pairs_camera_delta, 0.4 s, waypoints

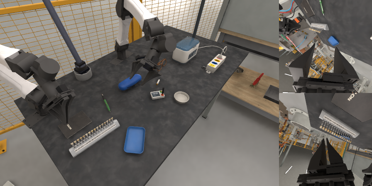R -288 109 574, 55 83 7, 28 -26 92, 7. L -11 -59 696, -44 89 -5, 81 43 39, 62. Camera 604, 0 -70 -72

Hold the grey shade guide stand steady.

R: position x=+6 y=+8 z=+8 rotation rx=+8.4 ry=+19.2 rz=+0.9 | L: position x=-14 y=+65 z=-32 rotation rx=-10.7 ry=+32.3 rz=+3.4
